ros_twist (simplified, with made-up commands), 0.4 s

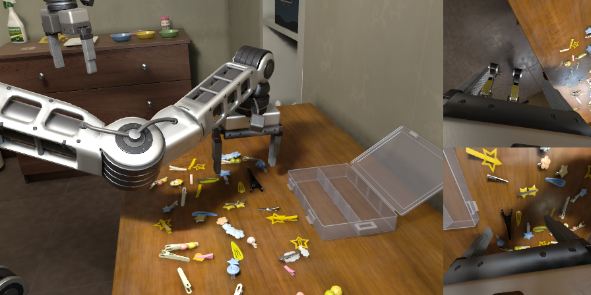R 477 -465 815, 0 12 -99, -80 60 7, 110. L 399 -62 998, 0 0 -100, 0 -100 0, 110. Camera -131 -861 1197, 72 54 -43, 58 -81 -5

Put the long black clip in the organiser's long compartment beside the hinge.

right_twist: {linear: {x: 0.062, y: 0.010, z: 0.030}, angular: {x: -0.20, y: 0.04, z: -0.33}}
right_gripper: {position: 0.110}
left_twist: {linear: {x: 0.000, y: 0.000, z: 0.000}, angular: {x: 0.00, y: 0.00, z: 0.00}}
left_gripper: {position: 0.110}
